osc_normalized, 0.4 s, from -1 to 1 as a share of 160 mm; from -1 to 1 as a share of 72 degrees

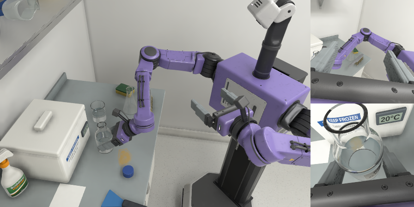R 642 -266 116, 64 -50 -59, -65 -76 -6, 71. L 442 72 479, -17 -98 -7, -98 17 5, 94. Camera 924 433 958, -47 -60 -65, -80 60 3

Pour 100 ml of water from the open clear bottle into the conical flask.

[-0.342, -0.188, 0.120, 0.151, -0.025, -0.153, -0.29, 0.000, 0.000, 0.000, 0.000, 0.000, 0.000, -1.00]
